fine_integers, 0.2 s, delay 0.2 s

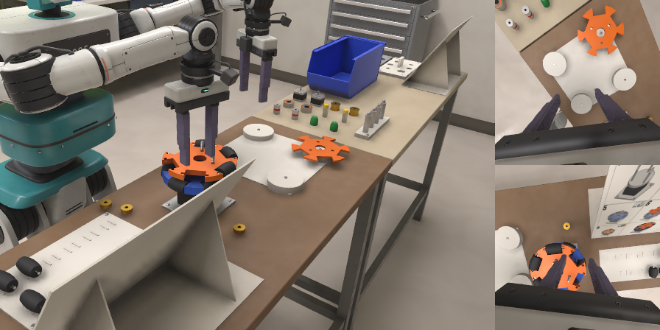R 491 -18 1044, 0 1 -100, -32 -95 -1, 55. L 409 373 1052, 0 0 -100, 89 -46 0, 87. Base. Camera 1008 -764 1520, -41 78 -48, 87 49 6
49135,-1842,104367,-30938,5067,-62,5477,40927,37285,105226,-26797,-16360,-11,8679,0,0,0

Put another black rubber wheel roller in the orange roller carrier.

45155,-9129,102766,-29829,9703,9,5477,40916,37297,105175,-26786,-16355,-22,8679,5,-3,-4
